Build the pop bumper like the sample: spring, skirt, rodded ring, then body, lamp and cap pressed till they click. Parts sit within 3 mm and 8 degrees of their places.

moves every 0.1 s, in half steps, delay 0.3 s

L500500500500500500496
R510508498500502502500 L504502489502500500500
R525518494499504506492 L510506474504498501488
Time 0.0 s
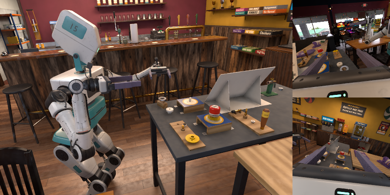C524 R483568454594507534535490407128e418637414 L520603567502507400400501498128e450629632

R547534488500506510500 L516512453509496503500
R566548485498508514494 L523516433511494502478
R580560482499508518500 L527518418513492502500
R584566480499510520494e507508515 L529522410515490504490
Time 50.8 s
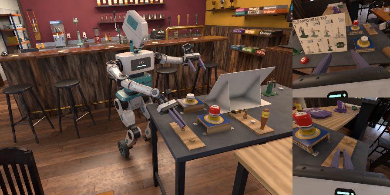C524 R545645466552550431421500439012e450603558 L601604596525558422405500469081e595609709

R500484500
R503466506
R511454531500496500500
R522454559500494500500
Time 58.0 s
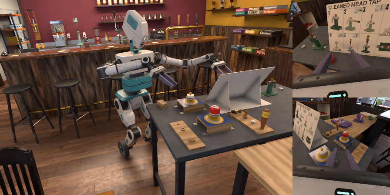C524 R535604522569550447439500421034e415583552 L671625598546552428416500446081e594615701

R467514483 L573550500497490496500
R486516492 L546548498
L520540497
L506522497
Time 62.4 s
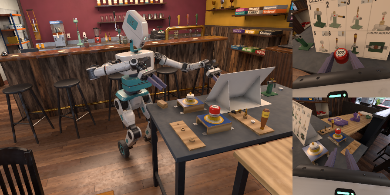C524 R521604516568550447439500421034e401584554 L642630578544554428414501449058e592622694

L399476465503508504500
L398478463503510504500
L400480462502510502500
L398482463502508502500
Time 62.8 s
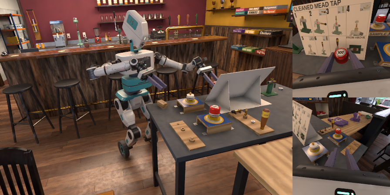C524 R521604516568550447439500421034e401584554 L620625571538556427411500454058e592623687

L398482463502506502500
L396484463502508502500
L398486463502508502500
L398486463502508502500
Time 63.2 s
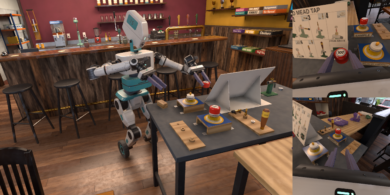C524 R521604516568550447439500421034e401584554 L600621564534557426409501458058e589623676

L398484461502508502500
L405484455502508502500
L438490433502506502500
L473496415500504502500
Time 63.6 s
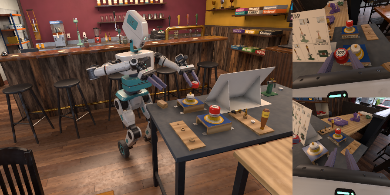C524 R521604516568550447439500421034e401584554 L574617555529559425407500464058e584622661

L502508418
L518520436
L514532465
L506536489
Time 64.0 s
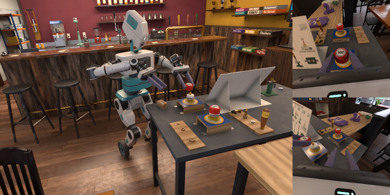C524 R521604516568550447439500421034e401584554 L569617540527561425406500466058e577618647

L504524499
hold
hold
L500500500502500500500
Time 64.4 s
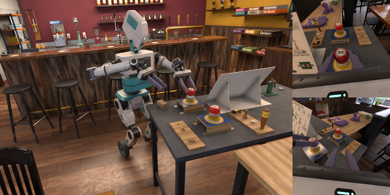C524 R521604516568550447439500421034e401584554 L570624535526560425406500467058e576620647

hold
L500500500
hold
L500504502
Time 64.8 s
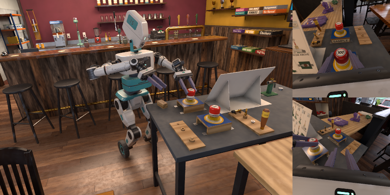C524 R521604516568550447439500421034e401584554 L570624535527561425406500467058e575620647

L500508500
L500510500
L500512500
L499508504
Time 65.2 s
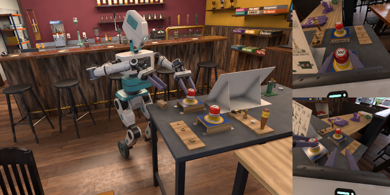C524 R521604516568550447439500421034e401584554 L571625535527561425406500467058e576620647

L499504506
L499504504494500499500
L500504502489500496500
L500506502487500494500
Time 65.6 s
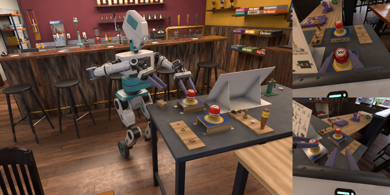C524 R521604516568550447439500421034e401584554 L570626536527559424406500467058e576622648

L500504500487500496500
L500504500493500497500
hold
hold
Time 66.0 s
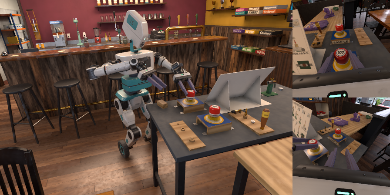C524 R521604516568550447439500421034e401584554 L570626536528551419406500467058e577626652

L500512500502500502500
L502520500505500503500
L502530500507500503500
L502540500509500503500
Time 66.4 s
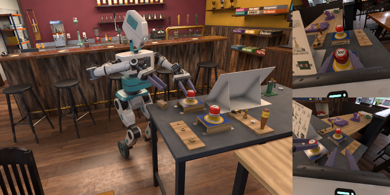C524 R521604516568550447439500421034e401584554 L570626536529550418406500467058e577627653

L502546498511500504500
L502548498
R503504495500500500500
R503504495
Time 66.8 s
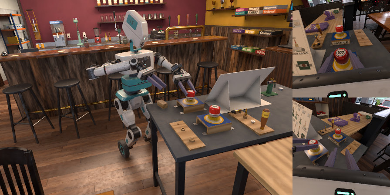C524 R521604517568550447439500421034e401584554 L570626536529550418406500467058e576627653

hold
hold
L502538500509500505500
L502528500507500503500
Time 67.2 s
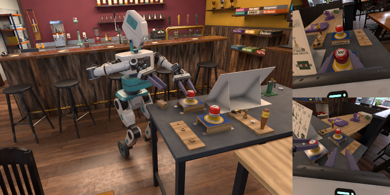C524 R521604517569550447439500421034e401584554 L570626536529550418406500467058e576627653

L500518500
L500508500504500501500
L500502500502500500500
L500498500500500502500
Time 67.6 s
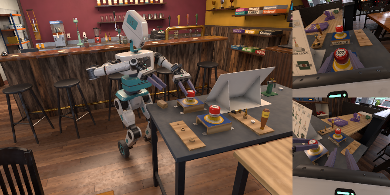C524 R521604516568550447439500421034e401584554 L570626536529550418406500467058e577627653

L500496500
L500496500500500500500
hold
hold
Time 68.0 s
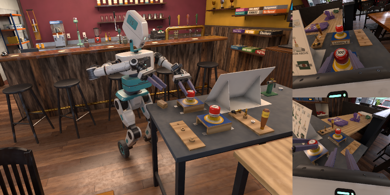C524 R521604516568550447439500421034e401584554 L570626536529550418406500467058e577627653

L500500500
L500502500502500502522
hold
L500502500500500500500
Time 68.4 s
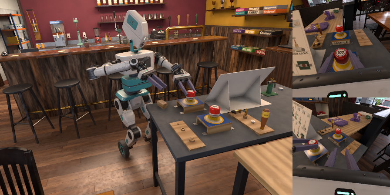C524 R521604516568550447439500421034e401584554 L570626536529550418406500467058e577627653

hold
L500500502
L499484506
L496464513
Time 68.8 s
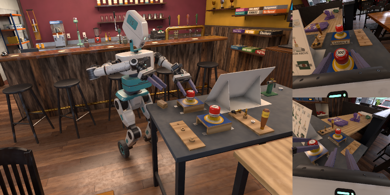C524 R521604516568550447439500421034e401584554 L570626536529550418406500467080e577627653

L494444525
L493432542
L494434562
L495442580
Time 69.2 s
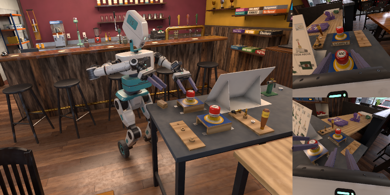C524 R521604516568550447439500421034e401584554 L569619539528550418406500467080e578624652

L496448584
L497456576
L497480555
L498502535
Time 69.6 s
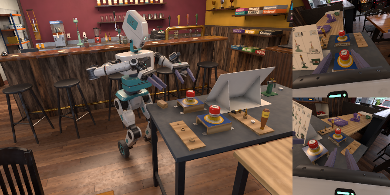C524 R521604516568550447439500421034e401584554 L569605555529550418406500467080e584619658

hold
L501502504
L500500500
hold
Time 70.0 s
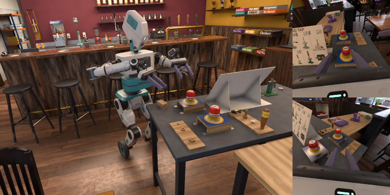C524 R521604516568550447439500421034e401584554 L568603564528550418406500467080e586619662

hold
hold
hold
hold
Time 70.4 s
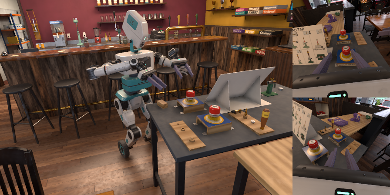C524 R521604516568550447439500421034e401584554 L568603564529550418406500467080e586619662

hold
hold
hold
hold
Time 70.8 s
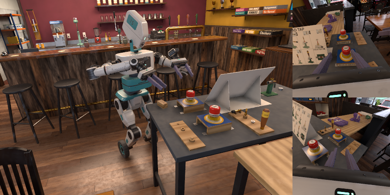C524 R521604516568550447439500421034e401584554 L568603564529550419406500467080e586619662

hold
hold
hold
hold
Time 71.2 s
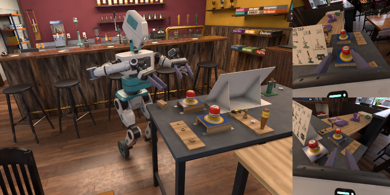C524 R521604516568550447439500421034e401584554 L568603564528550419406500467080e586619662

hold
hold
hold
